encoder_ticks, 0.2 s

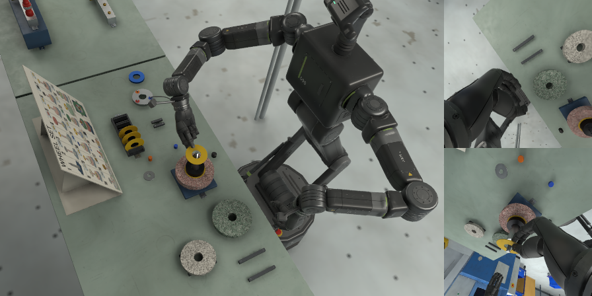R joints 63 34 -63 80 100 -69 125, 524 -41 1037, 0 98 -18, 0 -18 -98, 0, tips 15 41 124, 24 54 125, 6 54 125, -10 43 56, -22 42 51. L joints 86 78 -90 111 97 -78 125, 392 320 1046, 8 -75 -65, 1 -65 76, 43, tips 15 -18 125, 21 -76 125, 4 -76 125, -12 -77 122, -28 -79 109. Torso joints 392. Base. Camera 965 696 2294, -35 -45 -82, -87 48 11
2762,2438,1327,2960,3190,1258,3466,0,15,41,124,24,54,125,6,54,125,-10,43,56,-22,42,51,3032,2941,1028,3307,3147,1160,3465,43,15,-18,125,21,-76,125,4,-76,125,-12,-77,122,-28,-79,109,392,0,0,2048

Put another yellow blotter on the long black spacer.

2762,2428,1304,2955,3154,1259,3479,0,16,50,121,23,50,124,6,50,123,-10,43,55,-21,42,51,3032,2941,1028,3307,3147,1160,3465,43,15,-18,125,21,-76,125,4,-76,126,-12,-77,122,-28,-79,109,392,0,0,2048
